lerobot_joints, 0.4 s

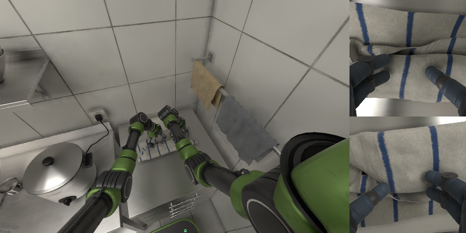R joints -6 28 67 -40 -104 -94, 601 -238 312, -14 0 -99, 0 100 0, 45, tips 0 -32 146, 12 29 146, -12 30 146. L joints -23 38 51 40 -80 112, 602 -86 312, -14 0 -99, 0 -100 0, 44, tips 0 31 145, 12 -30 146, -12 -30 146. Torso joints 698. Base. Head -20 48. Camera 106 -27 1116, 63 -23 -74, -34 -94 0
{"right_j1.pos": -5.6, "right_j2.pos": 28.0, "right_j3.pos": 67.2, "right_j4.pos": -40.4, "right_j5.pos": -103.7, "right_j6.pos": -94.2, "right_grip.pos": 35, "right_thumb_x.pos": 0.0, "right_thumb_y.pos": -31.9, "right_thumb_z.pos": 145.6, "right_index_x.pos": 11.5, "right_index_y.pos": 29.4, "right_index_z.pos": 146.0, "right_middle_x.pos": -11.5, "right_middle_y.pos": 30.4, "right_middle_z.pos": 146.4, "left_j1.pos": -23.1, "left_j2.pos": 37.8, "left_j3.pos": 50.8, "left_j4.pos": 40.2, "left_j5.pos": -80.1, "left_j6.pos": 111.7, "left_grip.pos": 35, "left_thumb_x.pos": 0.0, "left_thumb_y.pos": 31.0, "left_thumb_z.pos": 145.3, "left_index_x.pos": 11.5, "left_index_y.pos": -30.1, "left_index_z.pos": 146.3, "left_middle_x.pos": -11.5, "left_middle_y.pos": -29.9, "left_middle_z.pos": 145.8, "t1.pos": 698.4, "forward.pos": 0.0, "left.pos": 0.0, "turn_left.pos": 0.0, "pan.pos": -19.9, "tilt.pos": 48.0}

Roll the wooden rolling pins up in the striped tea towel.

{"right_j1.pos": -5.3, "right_j2.pos": 32.5, "right_j3.pos": 58.6, "right_j4.pos": -40.1, "right_j5.pos": -100.4, "right_j6.pos": -91.6, "right_grip.pos": 36, "right_thumb_x.pos": 0.0, "right_thumb_y.pos": -31.2, "right_thumb_z.pos": 145.6, "right_index_x.pos": 11.5, "right_index_y.pos": 31.3, "right_index_z.pos": 146.5, "right_middle_x.pos": -11.5, "right_middle_y.pos": 30.9, "right_middle_z.pos": 147.3, "left_j1.pos": -22.3, "left_j2.pos": 43.6, "left_j3.pos": 39.0, "left_j4.pos": 40.8, "left_j5.pos": -76.1, "left_j6.pos": 107.2, "left_grip.pos": 36, "left_thumb_x.pos": 0.0, "left_thumb_y.pos": 32.0, "left_thumb_z.pos": 145.5, "left_index_x.pos": 11.5, "left_index_y.pos": -30.2, "left_index_z.pos": 146.3, "left_middle_x.pos": -11.5, "left_middle_y.pos": -30.9, "left_middle_z.pos": 146.5, "t1.pos": 697.3, "forward.pos": 0.1, "left.pos": 0.0, "turn_left.pos": 0.0, "pan.pos": -19.9, "tilt.pos": 48.0}
